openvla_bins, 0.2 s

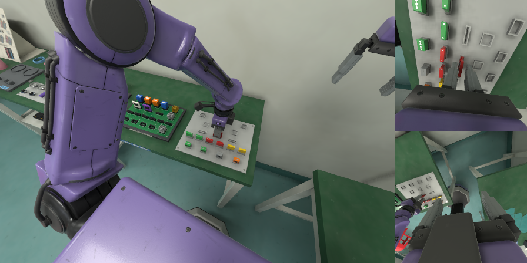R 405 -121 356, 0 58 82, 89 38 -27, 94. L 88 -2 611, 0 58 82, 35 -76 54, 21. Camera 541, 0 -58 -82

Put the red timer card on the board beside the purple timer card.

128 128 128 128 128 128 255 128 129 128 128 128 128 0
